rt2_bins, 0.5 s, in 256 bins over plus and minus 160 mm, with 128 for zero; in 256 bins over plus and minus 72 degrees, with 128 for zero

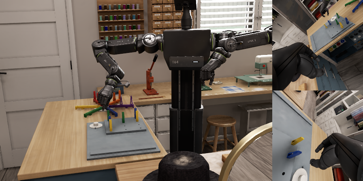R 452 -408 123, 9 -26 -96, 99 -8 12, 12, tips 13 22 104, 13 57 106, 6 36 62, -8 34 56, -18 33 50. L 423 98 246, 0 0 -100, -47 88 0, 12, tips 13 -22 105, 12 -57 106, 6 -37 62, -9 -33 56, -18 -33 50. Base. Camera 1788 1 557, -95 -17 -24, -17 98 -4

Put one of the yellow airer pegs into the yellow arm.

0 101 168 127 129 128 198 219 128 128 128 128 128 128 128 128 128 128 128 128 128 128 128 128 128 128 128 128 128 218 128 128 128 128 128 128 128 128 128 128 128 128 128 128 128 128 128 128
